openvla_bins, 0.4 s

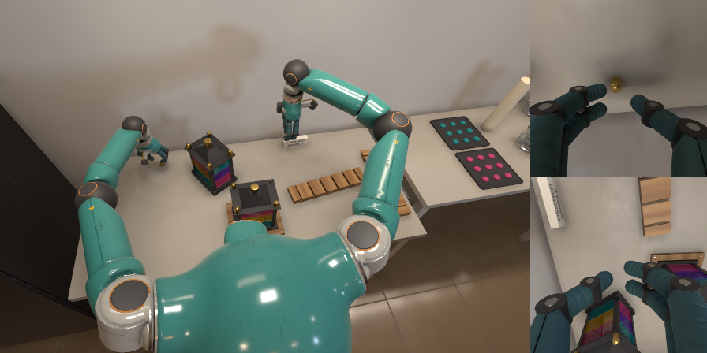R 77 -149 994, -4 60 80, 21 79 -58, 12, tips 0 -15 145, 12 14 146, -12 14 146. L -429 -73 1148, -4 37 93, -100 -1 -4, 25, tips 0 22 145, 12 -21 147, -12 -20 147. Base. Camera 953, 3 -59 -80

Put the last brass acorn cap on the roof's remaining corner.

128 128 128 128 128 128 25 128 128 128 128 128 128 128 128 128 128 129 131 128 128 128 51 128 128 128 128 128 128 128 128 128 128 128 128
